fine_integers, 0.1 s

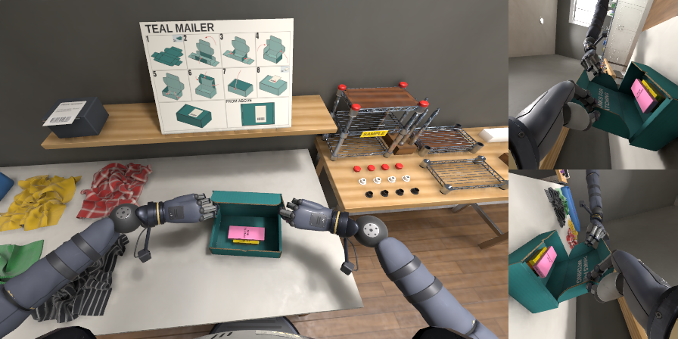R 417 -94 180, 63 43 -65, -15 88 45, 0, tips 14 37 123, 25 46 124, 6 56 124, -10 43 56, -22 42 50. L 430 128 180, 57 -50 -65, 24 86 -45, 0, tips 16 -42 122, 22 -54 124, 6 -56 124, -10 -43 56, -22 -41 51. Base. Head 0 50. Camera 127 0 736, 64 0 -77, 0 -100 0
41734,-9420,18045,222,23583,6298,0,1442,3708,12279,2531,4557,12415,602,5551,12369,-1015,4295,5603,-2198,4177,5043,43025,12842,18003,1045,23764,-6876,0,1601,-4163,12204,2199,-5402,12402,582,-5563,12402,-1028,-4311,5589,-2199,-4148,5082,0,0,0,4,8800

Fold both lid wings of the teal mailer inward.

40229,-8608,16903,-148,22233,7190,0,2147,5881,11378,1894,3359,11765,505,4750,11962,-1037,4289,5598,-2148,4136,5062,41424,12168,16928,1446,22364,-7804,0,1976,-6055,11351,2031,-3985,11724,525,-4480,11779,-1042,-4339,5577,-2152,-4129,5109,-1,0,-2,-21,8777
